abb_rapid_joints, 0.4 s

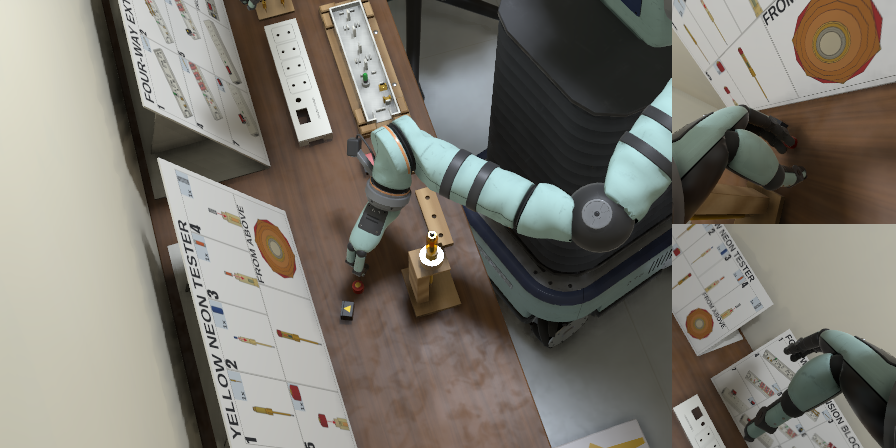R joints 123 74 -87 109 -119 89 -143, 518 -181 1167, 0 0 -100, 100 0 0, 81, tips 13 -10 103, 18 89 104, 3 90 105. L joints 69 30 -65 85 66 -111 130, 580 86 841, 0 0 -100, -88 -48 0, 26, tips 13 -20 105, 20 -58 105, 5 -59 105. Torso joints 231. Base. Camera 922 689 2380, -19 -39 -90, -82 56 -7
T_ROB_R: MoveAbsJ [122.6,74.0,-87.1,109.0,-118.7,89.1,-142.7], vmax, fine, tool0;
T_ROB_R: g_MoveTo 80.6;
T_ROB_R: Set_thumb [12.6,-10.3,103.3];
T_ROB_R: Set_index [17.8,89.0,104.3];
T_ROB_R: Set_middle [3.4,89.6,105.3];
T_ROB_L: MoveAbsJ [69.4,29.5,-64.7,84.8,66.3,-111.1,130.4], vmax, fine, tool0;
T_ROB_L: g_MoveTo 25.8;
T_ROB_L: Set_thumb [13.0,-20.2,104.7];
T_ROB_L: Set_index [19.7,-58.5,105.4];
T_ROB_L: Set_middle [5.1,-58.8,105.3];
Set_torso [231.5];
Set_base [0.0,0.0,0.0];

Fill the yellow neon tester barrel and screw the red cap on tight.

T_ROB_R: MoveAbsJ [122.4,74.0,-87.1,109.0,-118.7,89.0,-142.6], vmax, fine, tool0;
T_ROB_L: MoveAbsJ [71.6,24.2,-63.5,74.0,72.2,-121.0,145.4], vmax, fine, tool0;
T_ROB_L: g_MoveTo 25.7;
T_ROB_L: Set_thumb [12.9,-20.8,104.6];
T_ROB_L: Set_index [19.7,-58.4,105.4];
T_ROB_L: Set_middle [5.2,-59.4,105.3];
Set_torso [232.3];
Set_base [0.0,-0.2,0.0];
